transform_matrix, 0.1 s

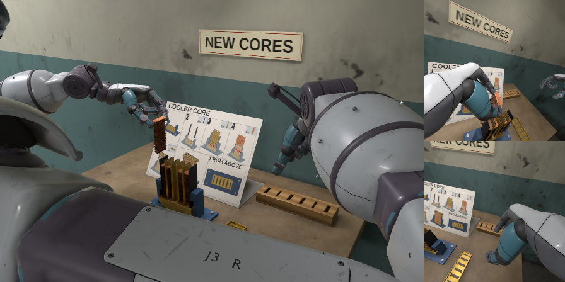R 658 -333 261, 0 43 -90, 100 0 0, 38, tips 21 18 153, 21 98 155, 9 54 92. L 645 78 299, -3 -78 -62, -99 13 -11, 20, tips 21 -29 153, 23 -84 155, 9 -56 79. Base. Camera -35 -603 612, 76 53 -38, 57 -82 -1
right matrix: -0.001 1.000 -0.002 0.658 0.905 0.001 0.426 -0.333 0.426 -0.001 -0.905 0.261; gripper: 0.038; thumb: 0.021 0.018 0.153; index: 0.021 0.098 0.155; middle: 0.009 0.054 0.092
left matrix: -0.168 -0.985 -0.032 0.645 -0.610 0.129 -0.782 0.078 0.775 -0.112 -0.623 0.299; gripper: 0.020; thumb: 0.021 -0.029 0.153; index: 0.023 -0.084 0.155; middle: 0.009 -0.056 0.079
base: 0.000 0.000 0.000

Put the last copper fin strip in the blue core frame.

right matrix: -0.001 1.000 -0.001 0.658 0.904 0.001 0.426 -0.333 0.426 -0.001 -0.904 0.261; index: 0.021 0.097 0.154; middle: 0.009 0.054 0.093
left matrix: -0.064 -0.998 -0.010 0.644 -0.516 0.042 -0.856 0.041 0.854 -0.049 -0.518 0.323; gripper: 0.005; thumb: 0.023 -0.049 0.148; index: 0.026 -0.065 0.150
